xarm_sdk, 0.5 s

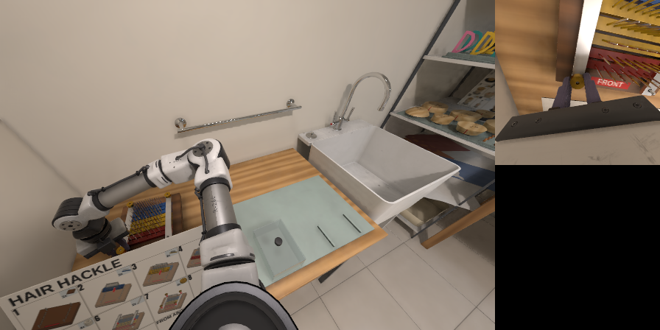R 558 370 824, 0 0 -100, 54 -84 0, 24. Base. Camera 253 -15 1415, 74 -14 -66, -18 -98 0
arm.set_servo_cartesian([558.3, 370.0, 823.8, -180.0, -0.2, 32.6])
arm.set_gripper_position(186)
base.move(0.0, 0.0, 0.0)

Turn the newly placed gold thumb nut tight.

arm.set_servo_cartesian([557.3, 370.1, 823.8, -179.9, -0.2, -5.3])
arm.set_gripper_position(1)
base.move(-0.1, -0.1, 0.0)
